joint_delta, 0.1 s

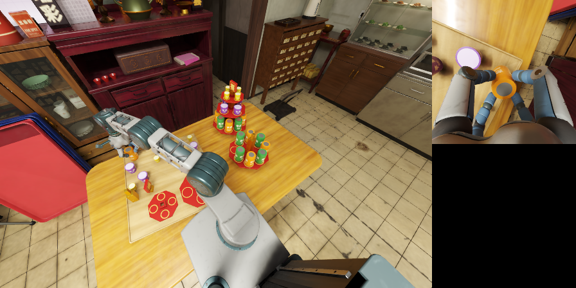R joints -9 -21 68 40 1 66 56, 720 304 842, 10 5 -99, 88 -46 6, 52, tips 0 -35 158, 35 0 157, 0 35 157, -36 0 158. Torso joints 578. Base. Camera 5 124 1544, 54 -32 -78, -51 -86 0

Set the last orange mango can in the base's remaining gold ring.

R500500500500500500500482t500507498i492500498m500492498r509500497 B500500500
